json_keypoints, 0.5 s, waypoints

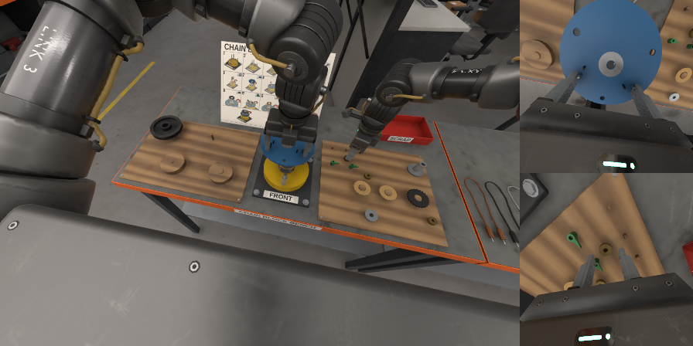R 593 -242 45, 0 0 -100, 92 -39 0, 42. L 450 2 184, 8 1 -100, -3 -100 -1, 96. Base. Camera 118 12 589, 51 10 -86, 19 -98 0
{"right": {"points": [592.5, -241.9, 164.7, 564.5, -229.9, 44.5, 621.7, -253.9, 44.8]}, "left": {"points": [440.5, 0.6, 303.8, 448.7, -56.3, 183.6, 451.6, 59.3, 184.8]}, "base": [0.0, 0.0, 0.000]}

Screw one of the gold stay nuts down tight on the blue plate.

{"right": {"points": [592.1, -241.1, 164.9, 564.1, -229.1, 44.7, 621.2, -253.1, 45.0]}, "left": {"points": [440.6, -10.1, 301.5, 450.1, -59.6, 181.7, 452.6, 40.4, 182.3]}}
